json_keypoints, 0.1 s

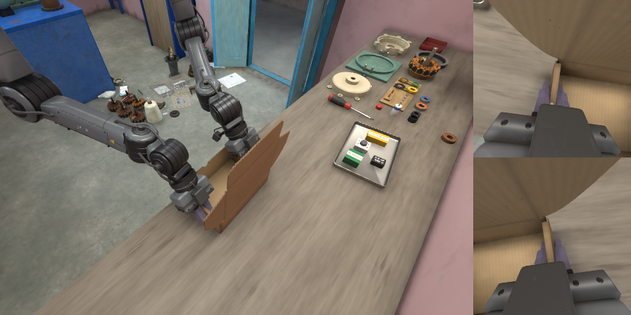R 591 -106 807, 56 1 -83, 7 -100 4, 14. L 573 114 817, 57 6 -82, 6 -100 -3, 13. Base. Camera 827 -270 1409, -42 48 -77, 74 68 2
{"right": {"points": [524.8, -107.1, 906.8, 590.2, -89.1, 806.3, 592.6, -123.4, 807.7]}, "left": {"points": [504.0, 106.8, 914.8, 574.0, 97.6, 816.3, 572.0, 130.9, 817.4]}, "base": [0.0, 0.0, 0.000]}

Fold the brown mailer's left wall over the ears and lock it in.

{"right": {"points": [520.2, -106.1, 896.1, 587.9, -91.6, 796.9, 589.9, -122.5, 798.6]}, "left": {"points": [504.0, 105.9, 909.6, 574.0, 98.9, 811.0, 572.1, 131.2, 812.7]}}
